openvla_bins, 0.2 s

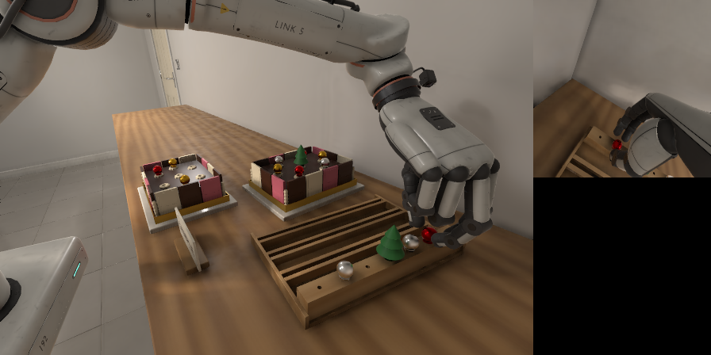R 257 73 405, 6 91 41, 40 35 -85, 25, tips 21 43 177, 34 89 178, 9 89 178, -14 57 94, -30 56 85. Camera 1121, -6 -91 -41

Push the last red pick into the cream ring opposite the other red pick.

128 132 129 128 128 128 31 128 131 128 128 124 128 128 124 128 128 128 128 128 128 128
